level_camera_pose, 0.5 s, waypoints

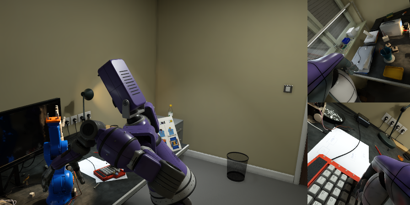R -285 864 1654, 0 100 0, -65 0 76, 0, tips 21 44 81, 17 48 125, 6 44 75, -10 40 66. L -305 487 798, 0 100 0, 97 0 23, 96, tips 15 12 123, 21 -106 124, 4 -106 125, -13 -107 122. Base. Camera 908, 0 23 97, 100 -1 0
R429716664500600500435500576000t500500500i500500500m500500500r500500500 L424622449500600500597500523096t500500500i500500500m500500500r500500500 B500500500

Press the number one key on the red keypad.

R429710664t501501500i500501501
